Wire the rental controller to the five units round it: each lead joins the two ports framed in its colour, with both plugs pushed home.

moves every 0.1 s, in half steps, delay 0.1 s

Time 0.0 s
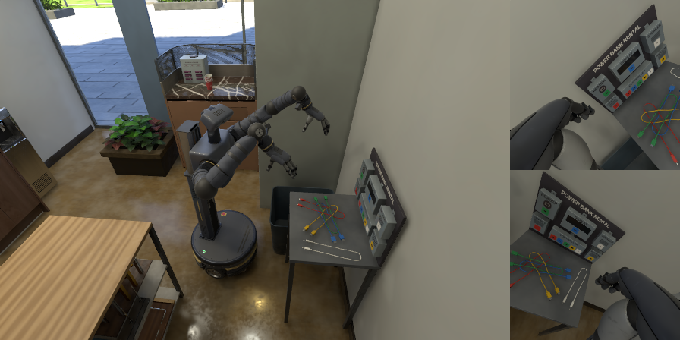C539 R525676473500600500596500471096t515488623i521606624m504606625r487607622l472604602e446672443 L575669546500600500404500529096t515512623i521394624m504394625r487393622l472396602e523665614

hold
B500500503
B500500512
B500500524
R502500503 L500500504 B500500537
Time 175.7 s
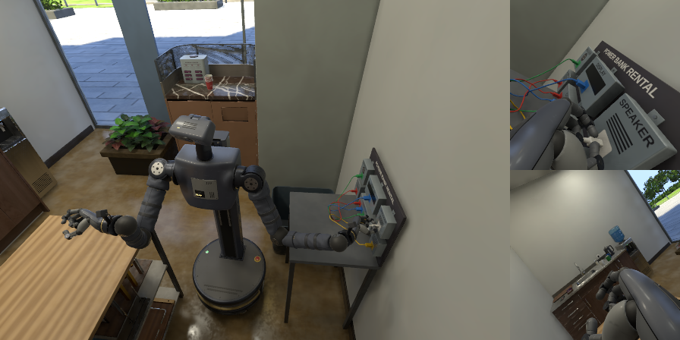C539 R328669391414516451448477583017t517524606i517569607m506543574r490541566l479539560e362737429 L630727436599517499499501400001t516465607i520445610m506454562r490457556l478458551e524759447

Li500508495m500501501
Lt502495498
Lt502501500i500501497m500501504r500501502l500501501
Lt500510502i499487499m500501506r500502506l501502505
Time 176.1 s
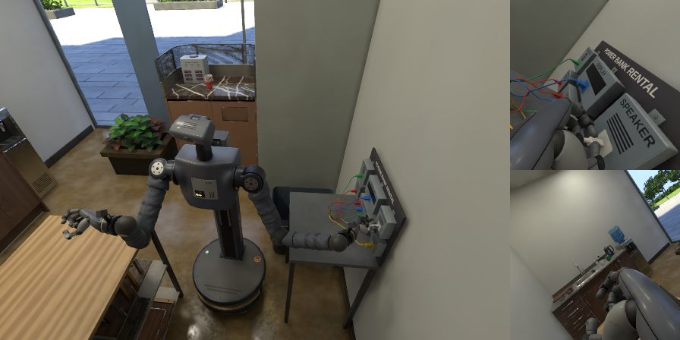C539 R328669391414516451448477583017t517524606i517569607m506543574r490541566l479539560e362737430 L630727436599517499499501400001t516466607i518445610m506455563r490457556l478459551e524759447

Lt499518502i497477499m500503509r500501506l500501506
Li497478500m500502509r500501505l501501507
Lt499510501i498488500m500499509r500500503
L505502501t500504500m500497509r500500503
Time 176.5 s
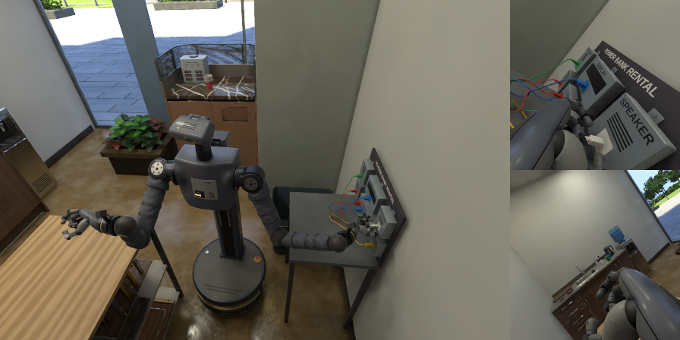C539 R327669391414516451448477583017t517524606i517569607m506543574r490541566l479539560e362737430 L630727436599517499499501400029t515484609i516421609m506458570r490459563l479461559e524760447

Lm500497508r500500502
R503498501 L502502503m499497508
L480496505r500501501
L453490506
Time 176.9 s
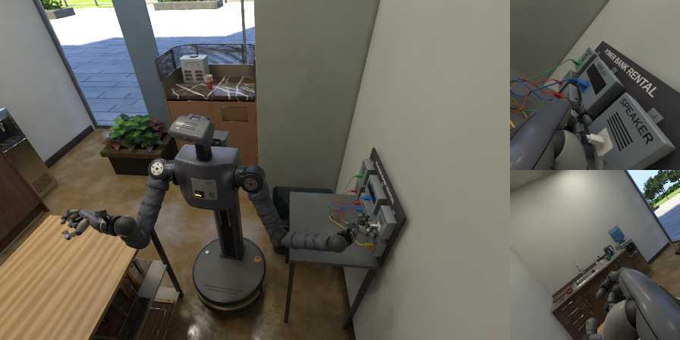C539 R327669391414516451448477583017t517524606i517569607m506543574r490541566l479539560e362737430 L628727435599517499499501400032t516485609i515421609m506457577r490459565l479461559e522760447

L422482508m500497503r500501501
L400472507m501500497e443522512
L393466506m501502495e443518512
L398466508m500502496e448514509
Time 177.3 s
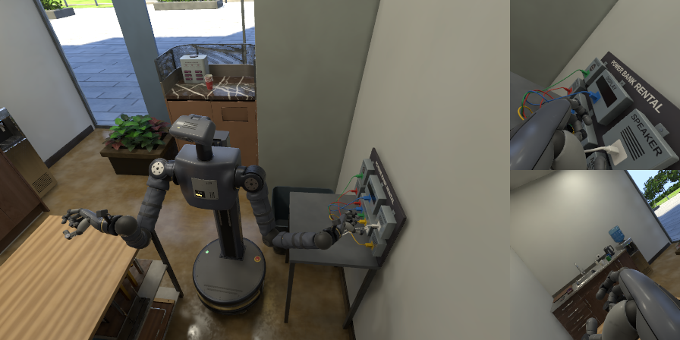C539 R328669391414516451448477583017t517524606i517569607m506543574r490541566l479539560e362737429 L609722437599517499499501400032t516485609i515421609m506455576r490460566l479461559e511764449

L420470509e470512515
L442478508e494508522
L470488504e503504517
Le504500507
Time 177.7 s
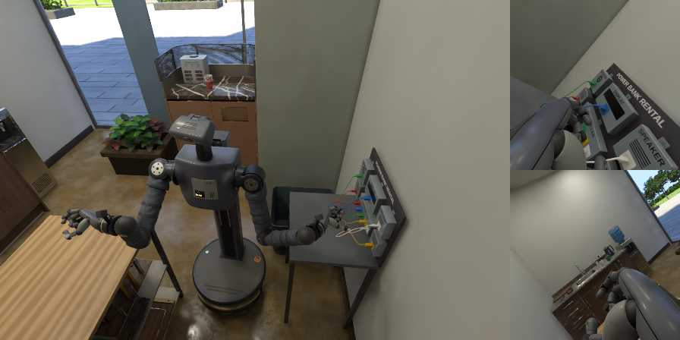C539 R328669391414516451448477583017t517524606i517569607m506543574r490541566l479539560e362737429 L595717438598517499499500400032t516485609i515421609m506456575r490460566l479461559e507766452

hold
hold
L500500500
hold
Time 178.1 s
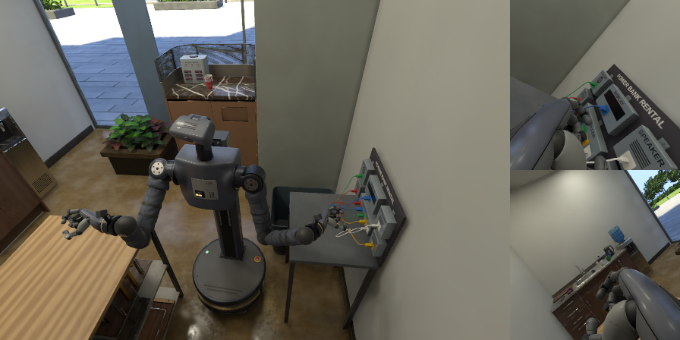C539 R328669391414516451448477583017t517524606i517569607m506543574r490541566l479539560e362737429 L595717438599517499499501400032t516485609i515421609m506456575r490460566l479461559e507766452

hold
hold
hold
hold
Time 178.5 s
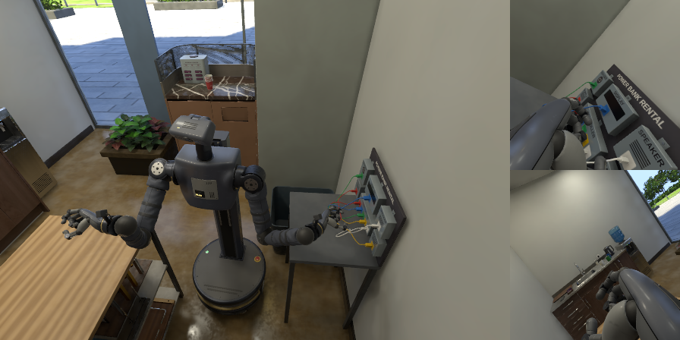C539 R328669391414516451448477583017t517524606i517569607m506543574r490541566l479539560e362737430 L595717438599517499499501400032t516485609i515421609m506456575r490460566l479461559e507766452

hold
hold
hold
hold
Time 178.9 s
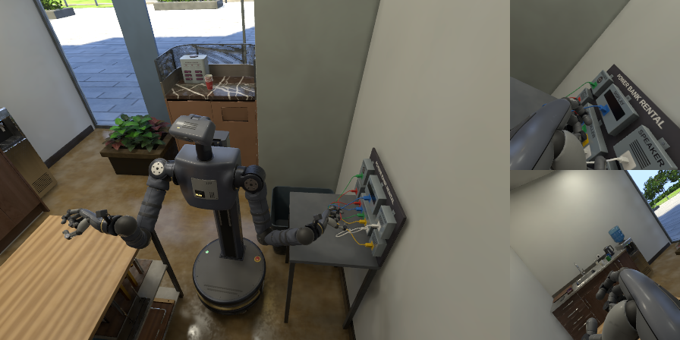C539 R328669391414516451448477583017t517524606i517569607m506543574r490541566l479539560e362737430 L595717438599517499499501400032t516485609i515421609m506456575r490460566l479461559e507766452

done
